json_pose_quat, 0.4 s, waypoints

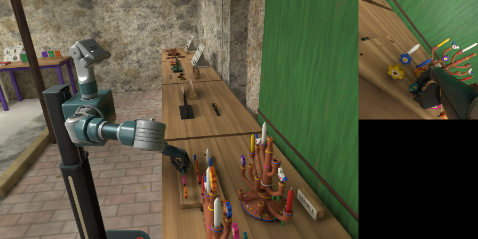R 440 -52 60, 20 -19 -96, 98 12 18, 6, tips 16 38 122, 24 59 124, 7 59 124, -10 41 62, -21 40 56. Base. Camera 525 -1064 759, -8 91 -40, 100 6 -6
{"arm": {"position": [0.440, -0.052, 0.060], "rotation": [0.137, 0.663, 0.736, -0.003], "gripper": 0.006, "thumb": [0.016, 0.038, 0.122], "index": [0.024, 0.059, 0.124], "middle": [0.007, 0.059, 0.124], "ring": [-0.010, 0.041, 0.062], "little": [-0.021, 0.040, 0.056]}, "base": [0.000, 0.000, 0.000]}

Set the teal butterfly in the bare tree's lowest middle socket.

{"arm": {"position": [0.440, -0.051, 0.066], "gripper": 0.000, "thumb": [0.016, 0.047, 0.119], "index": [0.023, 0.053, 0.123], "middle": [0.006, 0.053, 0.122], "ring": [-0.010, 0.041, 0.057], "little": [-0.021, 0.041, 0.052]}}
